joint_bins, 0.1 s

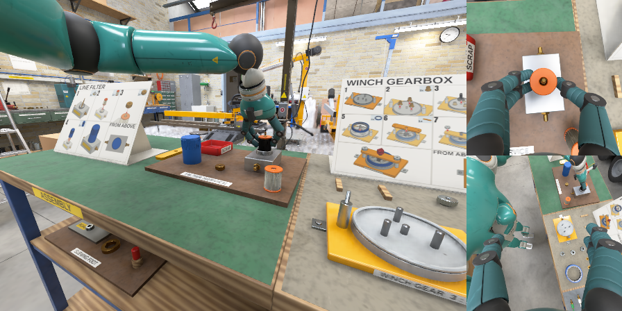R joints 100 55 -18 91 -55 110 -106, 366 -109 467, -10 62 -78, 99 17 1, 126, tips 0 -75 146, 12 74 147, -12 74 147. L joints 66 75 -51 100 -120 71 -33, 590 367 90, 52 12 -85, 22 -98 0, 31, tips 0 24 145, 12 -24 146, -12 -24 146. Torso joints 470. Base. Head 46 17. Camera 173 67 205, 66 69 -30, 72 -70 0

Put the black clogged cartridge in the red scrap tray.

128 128 128 128 128 128 128 255 128 128 128 128 128 128 128 128 128 128 128 128 128 128 128 128 33 128 128 128 128 128 128 128 128 128 128 128 128 128 128 128
